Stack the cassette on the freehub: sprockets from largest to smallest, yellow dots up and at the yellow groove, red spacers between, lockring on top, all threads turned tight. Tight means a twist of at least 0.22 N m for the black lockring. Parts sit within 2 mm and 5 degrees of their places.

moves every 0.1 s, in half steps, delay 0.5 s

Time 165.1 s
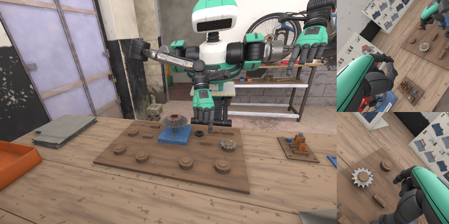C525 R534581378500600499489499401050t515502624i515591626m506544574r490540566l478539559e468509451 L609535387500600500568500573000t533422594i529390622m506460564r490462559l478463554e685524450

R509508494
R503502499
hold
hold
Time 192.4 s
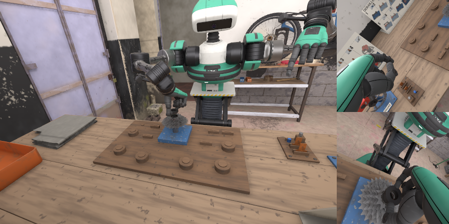C525 R498574399500600500552500585019t517523606i517570608m507545563r490542556l478542551e462523453 L609535387499600500568500573000t533422594i529390622m506460564r490462559l478463554e685524450

hold
R502502501
R503504502
R503508502
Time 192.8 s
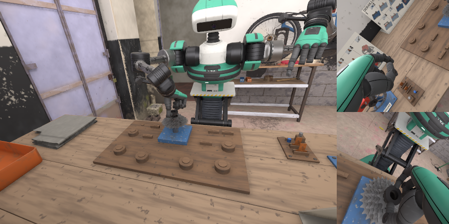C525 R498575399499600500550500586019t517523606i517570608m507545563r490542556l478542551e462523453 L609535387499600500568500573000t533422594i529390622m506460564r490462559l478463554e685525450

R502508501
R500506500
R500504500
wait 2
R498500499
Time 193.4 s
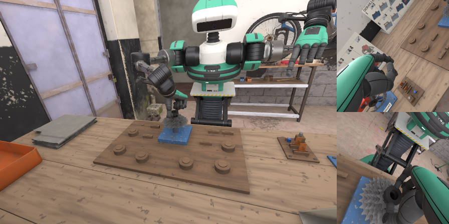C525 R498576399499600500550500586019t517523606i517570608m507545563r490542556l478542551e462523453 L609535387499600500568500573000t533422594i529390622m506460564r490462559l478463554e685525450

hold
R500502500
Rt500506498i502490496r499501499
hold
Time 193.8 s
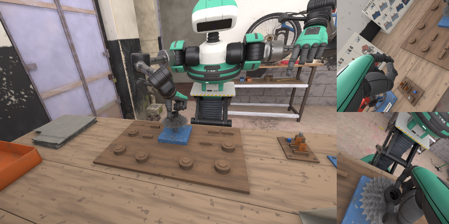C525 R498577399499600500550500586019t517523606i517570608m507545563r490542556l478542551e462524453 L609535387499600500568500573000t533422594i529390622m506460564r490462559l478463554e685525450

hold
hold
R500498500498546499500t500510497i502488495
R500496500498592499500i502487495e446502556
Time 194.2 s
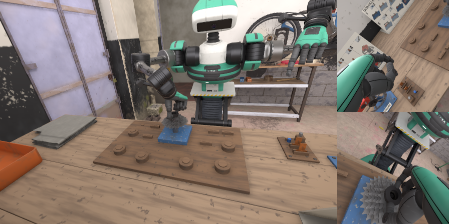C525 R498577399499600500550500586019t517523606i517570608m507545563r490542556l478542551e463524452 L609535387499600500568500573000t533422594i529390622m506460564r490462559l478463554e685525450

R497496501499616497500
R498494499498616499500t501511497e435496584
R500496500498618499500
R500494500498618499500e445490598
R498494499498618499500
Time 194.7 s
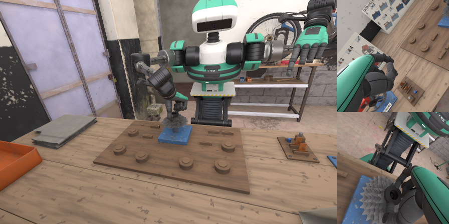C525 R498577399499600500567501575019t517523607i517569608m507545563r490543556l478542551e457524457 L609535387499600501568500573000t533422594i529390622m506460564r490462559l478463554e685524450

R498494499498616499500e468474584
R500494500498608499500
R500494500498598499500
R500496500499592497500
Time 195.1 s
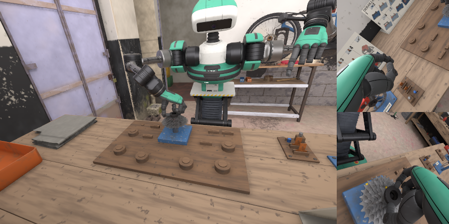C525 R498577399499600500600501502019t516523607i517569608m507545563r490543556l478542551e445524475 L609535387499600501568500573000t533422594i529390622m506460564r490462559l478463554e685525450

R500496500500590500500
R500496500500590500500
R499496502500598500500
R499496502500608500500
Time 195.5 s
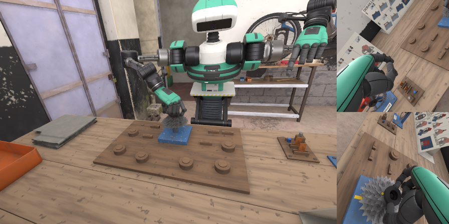C525 R497577399499600500573501432019t516523607i517569608m507545563r490543556l478542551e440519488 L609535387499600500568500573000t533422594i529390622m506460564r490462559l478463554e685524450

R499496502501614503500
R499496502501618503500
R501496503501618503500e552482400
R502496504501620503500e562482399
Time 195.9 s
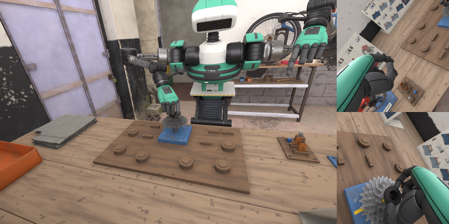C525 R497577399500600501519501402019t516523607i517569608m507545563r490543556l478542551e441517489 L609535387500600501568500573000t533422594i529390622m506460564r490462559l478463554e685524450

R503496502502620501500e567486405
R503498502503620502500t503512496e575472415
R505498503503618502500e585450426
R506496502503618502500t503510497i502489496e590436441 Le502494504
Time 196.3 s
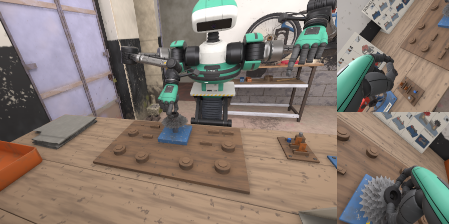C525 R497577399501600500444501417019t516523607i517569608m507545563r490543556l478542551e447514473 L609535387500600500568500573000t533422594i529390622m506460564r490462559l478463554e685524450

R504498500504618500500t501505498i501495498e586442455
R503500499503618499500t499500500i500499500e577462461
R501496498503588499500t499499500i500501500
R501492498t499498500i499501500
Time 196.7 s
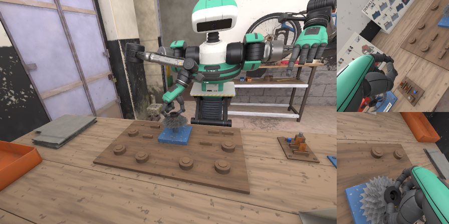C525 R498577400501600499401501485019t516523607i517569608m507545563r490543556l478542551e462508457 L609535387500600500568500573000t533422594i529390622m506460564r490462559l478463554e685524450

R500492500503478499500t500497500i500501499e501488506
R501492503501424498500t500496500i500503499e492470521
R501492503500392500500t499495500i499508499m500499505r500498504l501498504
R501494503502384501500t500497500i499507500m500498507r500499504l500499503
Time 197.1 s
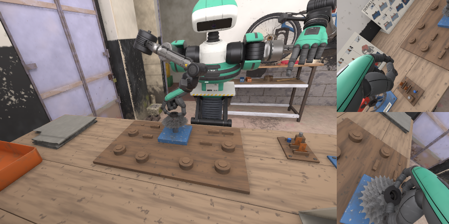C525 R498577400500600499421501561020t516522607i517570608m507545563r490543556l478542551e475500450 L609535387499600501568500573000t533422594i529390622m506460564r490462559l478463554e685525450

R497496501500384500500i499503500m500499508r500498507l501498506
R497498501500384500500m500500506l500500503
R497498501500384500500m500500504r500500504l500500503
R498498499499384502500m500500503r500500502l500500502e431508579
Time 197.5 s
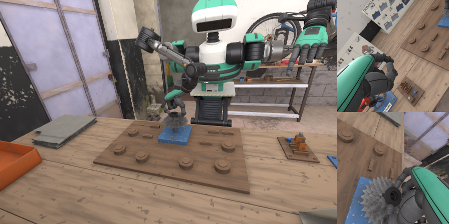C525 R498576400501600500408501540026t515518607i517573608m507545563r490543556l478542551e473496453 L609535387499600501568500573000t533422594i529390622m506460564r490462559l478463554e685525450

R499500497498384499500r500500502l501499503e420536589
R499498497498382499500l501500501
R497500498500388500500r500500501l501500501
R498498496498394499500
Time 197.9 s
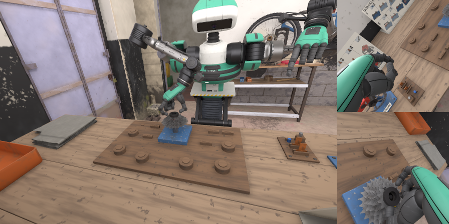C525 R498575400501600501408501460030t516516607i516578608m507544572r490540563l478540557e461494465 L609535387499600501568500573000t533422594i529390622m506460564r490462559l478463554e685525450

R499500497501400498500
R499500497499408497500
R499498497499414497500
R499500497499416497500e485556498
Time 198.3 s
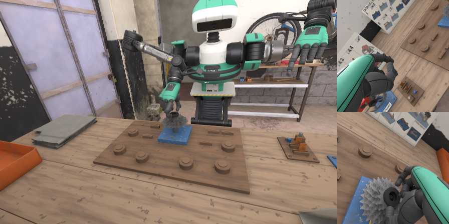C525 R498575399500600501467501406030t516516607i516578608m507543574r490540565l479539559e447502483 L609535387499600501568500573000t533422594i529390622m506460564r490462559l478463554e685525450

R501500498500414500500e491570485
R499502502500410500500e497568472
R501502503501398498500
R502504501501388498500
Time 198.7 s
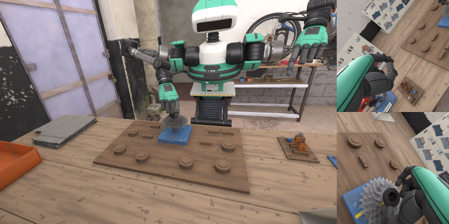C525 R498575399499600500534501406030t516516607i516578608m507543574r490540566l479539559e442509490 L609535387499600500568500573000t533422594i529390622m506460564r490462559l478463554e685525450

R503498499498382499500
R502502501500382500500e546510409
R501502503500382500500
R500504500500382500500t500501499i500498500
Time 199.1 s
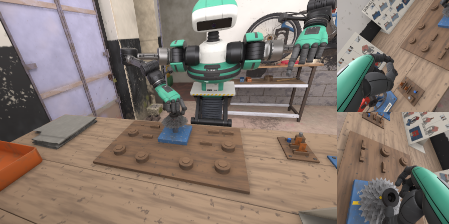C525 R498575399499600500582501443030t516516607i516578608m507543574r490540566l479539559e442521484 L609535387500600500568500573000t533422594i529390622m506460564r490462559l478463554e685525450

R500506500499382502500t501507499i501492500e567498417
R500504500501388503500t502512499i502488500
R498500499500426504500i501492500
R499500502t500501499i500500499m500500499
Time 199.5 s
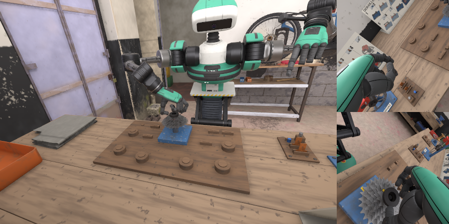C525 R498575399500600500598500520030t516516607i516578608m507543574r490540566l479539559e450524467 L609535387500600500568500573000t533422594i529390622m506460564r490462559l478463554e685524450

R499502502t499505498i501496497m500500497r500500497l500500498
Rt499509496i501491495
Rt500510497m500500497r500500497l501500497
Rt501513496i502489496m500500497r500500497
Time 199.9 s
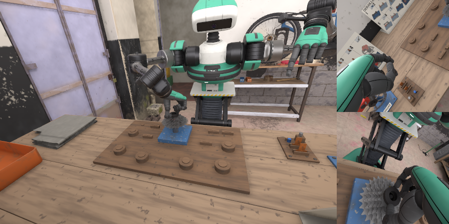C525 R498576399502600500555499583020t517522607i517570608m507543574r490540566l479539559e461524454 L609535387500600501568500573000t533422594i529390622m506460564r490462559l478463554e685524450

R500500500500506500500m500500497l501501498
R500498500500546500500m500500497r500500497l500500498e476498523
R500498500500588500500m500500497l500500498
R500498500500612500500m500500497r500501497l500500498e437502569
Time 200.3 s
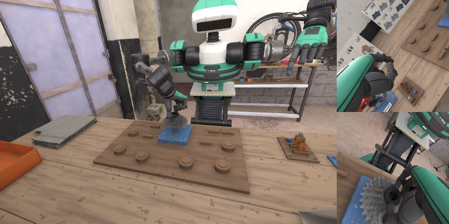C525 R498577399500600499550500586019t517522606i517570607m507544571r490540563l479539558e462524453 L609535387500600500568500573000t533422594i529390622m506460564r490462559l478463554e685524450

R500498500501616498500
R500498500501618498500i501489496m500500497r500501498l500501498e440492590
R500496500500618500500
R501496498500618500500m500501498r500501498l500501498
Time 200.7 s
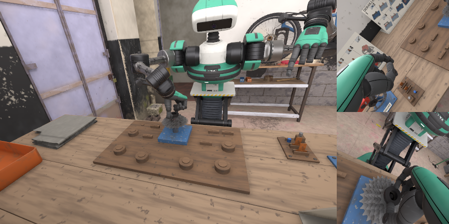C525 R498576399500600499567501575019t517523606i518570607m507544568r490540560l479540555e457524458 L609535387499600501568500573000t533422594i529390622m506460564r490462559l478463554e685524450

R501496498498616499500e468484579
R501496498498608499500
R501496498498598499500
R499496497500592500500
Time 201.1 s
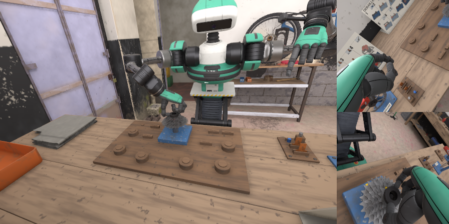C525 R498576399499600500600501503019t517523607i517570607m507544564r490541558l478540552e445523475 L609535387499600500568500573000t533422594i529390622m506460564r490462559l478463554e685524450

R499496497500590500500e501480510
R499496497499590502500
R498498499499596502500
R498498499499604502500
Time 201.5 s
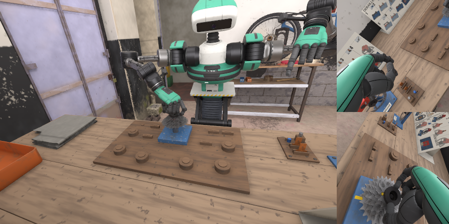C525 R498576399499600501573501432020t516523607i517570607m507545563r490542556l478541551e440520489 L609535387499600500568500573000t533422594i529390622m506460564r490462559l478463554e685525450

R498498499500610500500
R497498501502616501500e540478412
R499498502501618503500
R500498500502620504500
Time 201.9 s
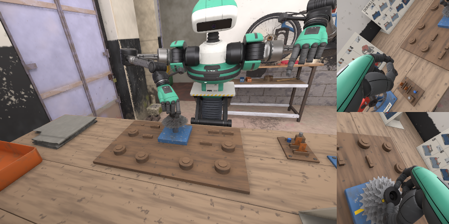C525 R497576399500600501519501402020t516523607i517570607m507545563r490542556l478541551e441517489 L609535387500600500568500573000t533422594i529390622m506460564r490462559l478463554e685524450

R502500501502618504500e566490404
R502500501503618502500e579466413
R503500502503618502500e586442429 Le499500502
R503500502503620502500i502490497r500501500l500501500e591434442
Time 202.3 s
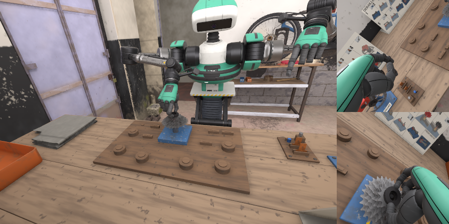C525 R497576399502600500445501416019t517523607i517570607m507545563r490542556l478541551e447514474 L609535387500600500568500573000t533422594i529390622m506460564r490462559l478463554e685524450

R502500501502620501500t501506498i501495499e583446456
R502502501502618501500t499500500i500499500r500499500l500499500e571468462
R500500500502590501500t499499500i499501500r500499500l500499500e548482476
R500498500502544501500t499498500i499502500
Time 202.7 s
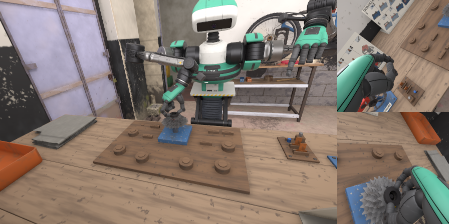C525 R498576400501600500402501483019t516523607i517570607m507545563r490542556l478541551e462508457 L609535387500600500568500573000t533422594i529390622m506460564r490462559l478463554e685524450

R500496500500484500500t500497500i500502500
R500494500500428500500t500496500i499503500e488472523
R499494502500394500500t499495501i499505500m500499505r500499504l501499502
R499494502500384500500t500496501m500499506l501499505
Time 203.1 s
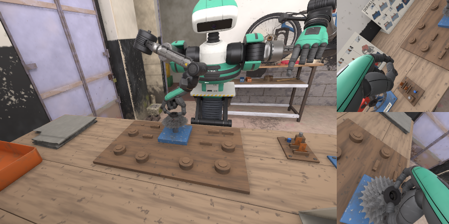C525 R498576400500600500424500565020t516522607i517571608m507545563r490542556l478541551e476500450 L609535387499600500568500573000t533422594i529390622m506460564r490462559l478463554e685524450

R497494501500382500500m500500507r500499507
R496496500500382500500t501500500i500501500m500500506
R497498501500384500500m500500505r500500504l500500502e432494573
R498500499498384499500e422516581
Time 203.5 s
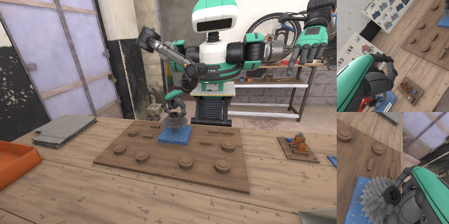C525 R498576399500600500409500542025t516519607i516574608m507545563r490542556l478541551e474496453 L609535387500600501568500573000t533422594i529390622m506460564r490462559l478463554e685525450

R499498497498384499500r500500502l500500502e415540588
R498500499500384500500
R498500496500388500500l500500502
R498500496498392499500
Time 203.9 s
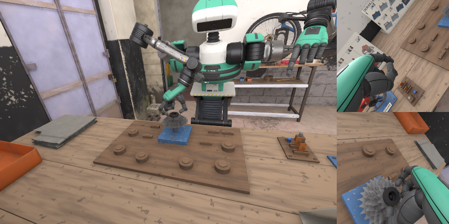C525 R497575400500600501408500462029t516516607i516577608m507544572r490540563l478540556e462493465 L609535387499600501568500573000t533422594i529390622m506460564r490462559l478463554e685524450

R499500497499400497500l501499501
R501498498499408497500
R500498496499414497500e484542514
R499500497499414497500e486556500
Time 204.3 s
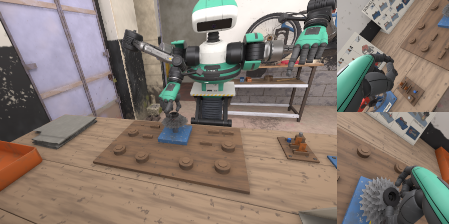C525 R498575399499600501465501406029t516516607i516577608m507544574r490540566l478540558e447501482 L609535387499600501568500573000t533422594i529390622m506460564r490462559l478463554e685524450

R500500500501412498500e490568486 Le502502501
R500502500500410500500e499564468
R500500500500400500500
R502500501500390500500
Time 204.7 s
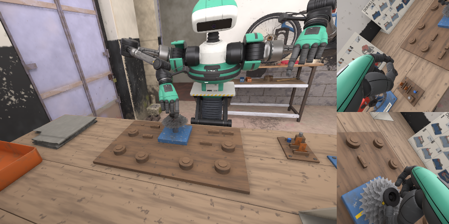C525 R498575399499600500533501405029t516516607i516577608m507544574r490540566l479539559e442509490 L609535387499600500568500573000t533422594i529390622m506460564r490462559l478463554e685524450

R503500502499384497500
R502504501499382497500e545514408
R502504501500382500500
R499504502499382502500t500503499i500498500e562496409
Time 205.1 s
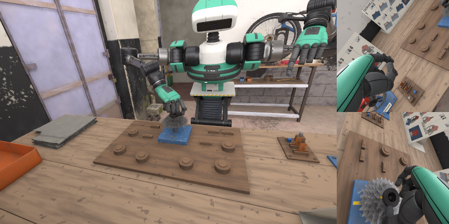C525 R498575399499600500581501442029t516516607i516577608m507544574r490540566l479539559e442520484 L609535387500600500568500573000t533422594i529390622m506460564r490462559l478463554e685524450

R499504502499382502500t501509499i501492500
R499504502501386503500t501512499i501488500
R500504500501422503500t500504500i500499500
R500504500501466503500t499502499i500500499m500500499r500500499l500500499
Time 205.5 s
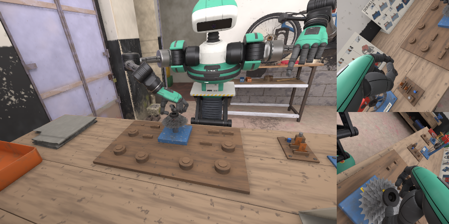C525 R498576399501600499598500518029t516516607i516577608m507544574r490540566l479539559e450524467 L609535387500600500568500573000t533422594i529390622m506460564r490462559l478463554e685525450

R500504500i500500498m500500497r500500497l500501498
R500502500500500504500t500504498i501496498l500500497
Rt500506499i501495499m500500497r500500497
Rt500507498i501495499m500500497r500500497l500500498
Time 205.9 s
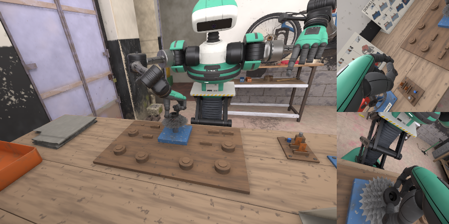C525 R498576399502600500556499583019t517522607i517570608m507544574r490540566l479539559e461524454 L609535387500600500568500573000t533422594i529390622m506460564r490462559l478463554e685524450

R499502502499506502500t500508498i501494499m500500497l500501498
R500500500499542502500t500509498m500500497r499501498e477494521
R500500500501584503500t500510497i501493498l500501498
R500500500501612503500m500501498r500501498e438500567
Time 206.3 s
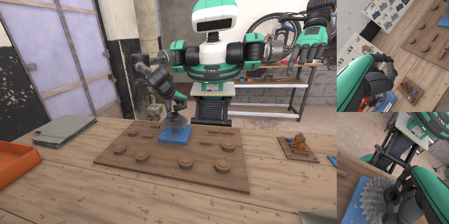C525 R498577399501600500550499587019t518522606i517570606m507544571r491540563l479539557e462524453 L609535387500600501568500573000t533422594i529390622m506460564r490462559l478463554e685524450

R500500500500618500500t501511496i501491497m500501498r500501498l500501498
R500500500500618500500e438490593
R500500500500618500500t501513496i501490497m500500498r500501498
R500498500499618502500
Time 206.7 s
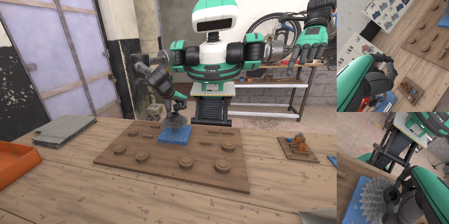C525 R498576399501600500565500576019t517523607i518570607m507544567r490541560l479540555e458524457 L609535387499600501568500573000t533422594i529390622m506460564r490462559l478463554e685524450

R501498498499618502500
R501498498500608500500t502514495m500500499r500501499l500501499e478474569
R501498498498598499500
R501498498499592502500
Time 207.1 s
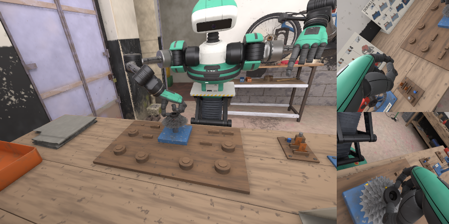C525 R498576399500600500600500505020t517523607i518570607m507545565r490542558l478541553e446523474 L609535387499600500568500573000t533422594i529390622m506460564r490462559l478463554e685524450

R501500498499592502500
R498500499499592502500
R498500499499596502500e506500480
R498500499499604502500
